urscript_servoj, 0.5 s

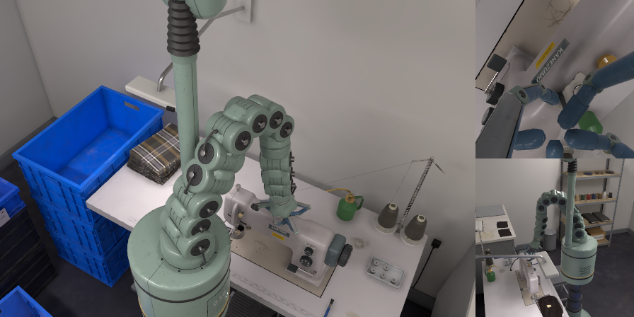R joints -65 12 -6 36 -36 -7 37, 173 379 1008, 4 30 -95, 28 91 30, 9, tips 0 0 192, 15 -5 133, 9 13 133, -9 13 133, -15 -5 133. Torso joints 334. Camera 486 -572 2318, -33 61 -71, 86 50 3
servoj([-1.1327, 0.2127, -0.1121, 0.6217, -0.6287, -0.1266, 0.6462])
rq_move(243)
set_thumb([0.000, 0.000, 0.192])
set_index([0.015, -0.005, 0.133])
set_middle([0.009, 0.013, 0.133])
set_ring([-0.009, 0.013, 0.133])
set_little([-0.015, -0.005, 0.133])
set_torso([0.334])

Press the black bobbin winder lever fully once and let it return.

servoj([-1.1130, 0.1967, -0.0954, 0.6287, -0.6602, -0.1182, 0.6297])
set_index([0.014, -0.005, 0.134])
set_little([-0.014, -0.005, 0.134])
